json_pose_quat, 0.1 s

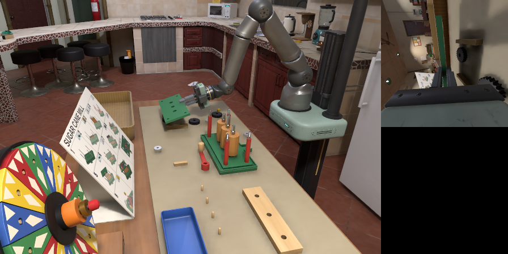R 615 -39 105, 96 -1 -28, -28 0 -96, 10. Base. Camera 854 1174 592, -20 -87 -45, -98 22 1
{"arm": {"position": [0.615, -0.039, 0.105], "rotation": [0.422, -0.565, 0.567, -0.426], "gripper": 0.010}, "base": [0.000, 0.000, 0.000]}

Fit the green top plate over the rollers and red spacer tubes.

{"arm": {"position": [0.601, -0.009, 0.140], "rotation": [0.440, -0.551, 0.556, -0.441], "gripper": 0.000}}
